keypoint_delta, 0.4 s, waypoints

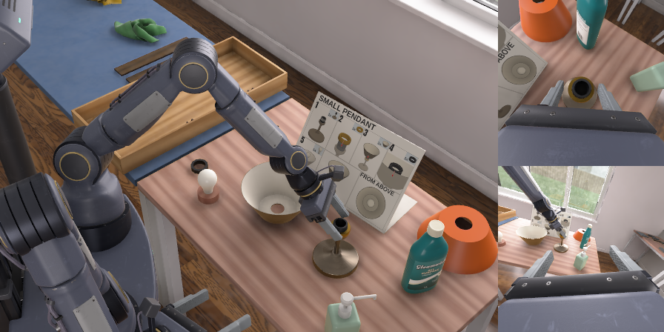R -51 985 640, 75 17 64, 66 -34 -67, 110. L 217 1185 1009, 58 79 -19, -32 1 -95, 66. Base. Camera 1323, 0 70 71, 100 0 0

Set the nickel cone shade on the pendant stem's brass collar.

R500500500500500500500500500 L455463504513507549490500488 B500500500
